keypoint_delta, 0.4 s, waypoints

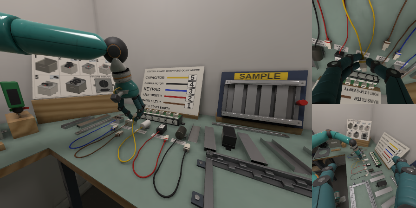R 232 -244 142, -65 43 63, 67 -7 74, 126, tips 0 -75 146, 12 74 147, -12 74 147. L -91 150 394, 12 96 26, -97 5 25, 9, tips 0 12 145, 12 -13 147, -12 -15 147. Base. Head 26 14. Camera 241, 0 25 97, 100 0 0

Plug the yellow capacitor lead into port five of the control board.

R500500500 L522484501536477545514464571t500483492i500512494m500515494 B500500500 E500499
